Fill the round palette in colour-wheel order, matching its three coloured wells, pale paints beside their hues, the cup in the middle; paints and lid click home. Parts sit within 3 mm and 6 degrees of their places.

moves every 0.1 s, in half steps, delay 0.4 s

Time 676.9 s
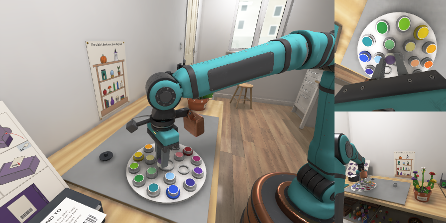C525 R500584345499600500449500586028

hold
hold
hold
R503510500
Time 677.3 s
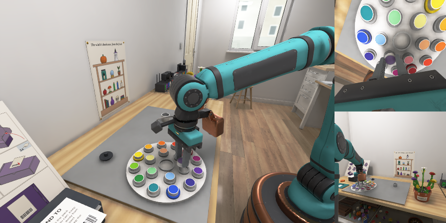C525 R514586346500600500449500586028

R503522500
R501530498
R500528500
R502530501
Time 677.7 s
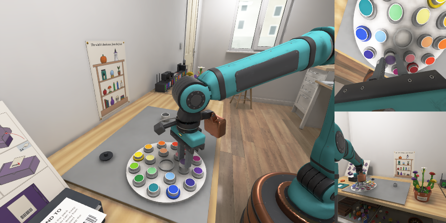C525 R515587346500600500449500586028

R503534502
R502534501
R503532500
R503516500
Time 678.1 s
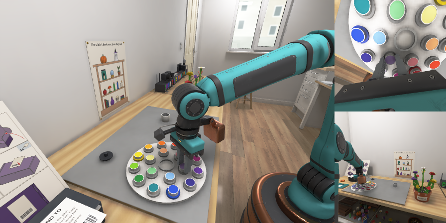C525 R515592346500600500449500586028

R503502500
R503500500
hold
hold
R503498500500500500536
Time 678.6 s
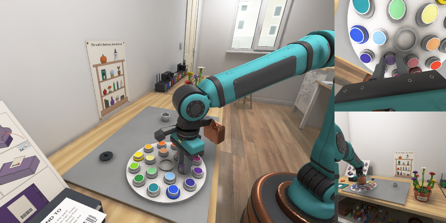C525 R515593346499600500449500586028

hold
R503496500
R502492501
R502476501
R501460506
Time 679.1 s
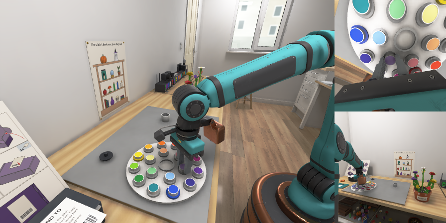C525 R515593346500600500449500586030

R499444524
R495438549
R488448580
R484464602
